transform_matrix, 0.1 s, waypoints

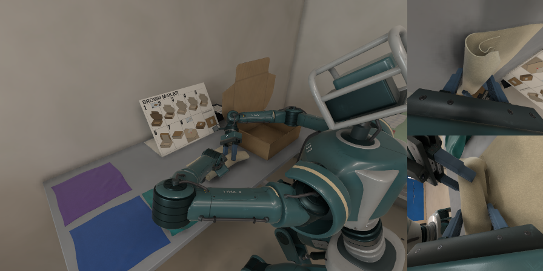R 447 43 35, -47 59 -65, 81 -1 -59, 53. L 439 115 38, 38 -59 -71, 88 -1 47, 53. Base. Camera -53 629 624, 65 -56 -52, -66 -75 -2
right matrix: 0.354 0.807 -0.472 0.447 0.807 -0.009 0.591 0.043 0.473 -0.590 -0.655 0.035; gripper: 0.053
left matrix: 0.284 0.881 0.379 0.439 0.807 -0.006 -0.590 0.115 -0.518 0.474 -0.713 0.038; gripper: 0.053
base: 0.000 0.000 0.000

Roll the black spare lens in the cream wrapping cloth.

right matrix: 0.351 0.808 -0.473 0.445 0.809 -0.007 0.588 0.043 0.472 -0.589 -0.656 0.032; gripper: 0.066
left matrix: 0.283 0.881 0.379 0.440 0.805 -0.004 -0.593 0.115 -0.521 0.473 -0.710 0.038; gripper: 0.050
base: -0.001 0.000 0.000
